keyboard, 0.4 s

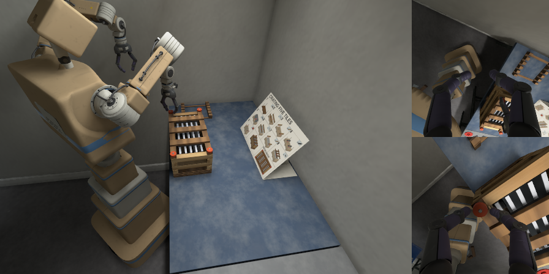R -196 642 931, 0 100 0, 88 0 -48, 35, tips 0 -27 146, 0 25 147. L -453 471 1103, 0 100 0, 84 0 55, 34, tips 0 26 146, 0 -25 146. Base. Camera 821, 1 68 74, 100 -2 0

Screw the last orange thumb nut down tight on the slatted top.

R> f3 s1 q51 x1
